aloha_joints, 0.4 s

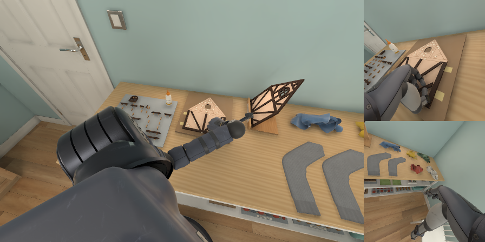R joints 70 122 -48 121 109 -69 6, 324 -487 409, 0 0 -100, 100 0 0, 96, tips 15 -12 123, 21 106 124, 4 106 125, -13 107 122, -28 104 102. L joints 13 12 -12 95 -28 -98 96, 521 334 15, 23 4 -97, -4 -100 -5, 0, tips 17 -35 106, 19 -55 108, 6 -44 68, -10 -41 61, -21 -40 55. Torso joints 745. Base. Head 55 50. Camera 94 63 652, 37 52 -77, 82 -58 0
[0.225, 0.205, -0.211, 1.660, -0.481, -1.716, 1.682, 0.00, 0.017, -0.035, 0.106, 0.019, -0.055, 0.108, 0.006, -0.044, 0.068, -0.010, -0.041, 0.061, -0.021, -0.040, 0.055, 1.223, 2.125, -0.831, 2.104, 1.898, -1.202, 0.104, 1.00, 0.015, -0.012, 0.123, 0.021, 0.106, 0.124, 0.004, 0.106, 0.125, -0.013, 0.107, 0.122, -0.028, 0.104, 0.102, 0.745, 0.000, 0.000, 0.000, 0.956, 0.874]

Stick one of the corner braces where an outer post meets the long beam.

[0.221, 0.200, -0.214, 1.650, -0.485, -1.708, 1.690, 0.00, 0.018, -0.037, 0.106, 0.019, -0.054, 0.107, 0.006, -0.044, 0.068, -0.010, -0.041, 0.061, -0.021, -0.040, 0.055, 1.221, 2.124, -0.829, 2.104, 1.897, -1.202, 0.106, 1.00, 0.015, -0.012, 0.123, 0.021, 0.106, 0.124, 0.004, 0.106, 0.125, -0.013, 0.107, 0.122, -0.028, 0.104, 0.102, 0.745, 0.000, 0.000, 0.000, 0.955, 0.873]
